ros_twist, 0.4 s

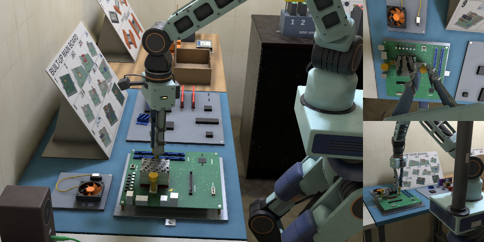R 481 189 98, 1 0 -100, 40 -92 0, 22. Base. Camera 344 1208 727, 7 -88 -48, -100 -9 3

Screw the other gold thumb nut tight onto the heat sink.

twist: {linear: {x: 0.004, y: -0.007, z: 0.001}, angular: {x: -0.01, y: 0.00, z: -0.20}}
gripper: {position: 0.018}
cmd_vel: {linear: {x: 0.000, y: 0.000}, angular: {z: 0.000}}
